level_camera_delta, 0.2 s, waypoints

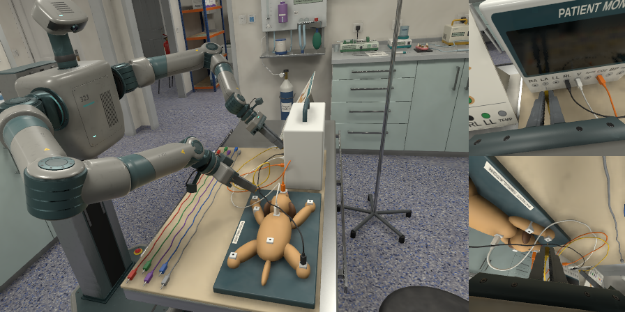R -3 537 848, 61 71 35, -49 0 87, 11. L 142 568 1209, 68 71 -20, -27 0 -96, 11. Base. Camera 641, -4 44 89, 99 10 0

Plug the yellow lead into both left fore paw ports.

R500501500500500500489 L501500500500500500489 B500500500
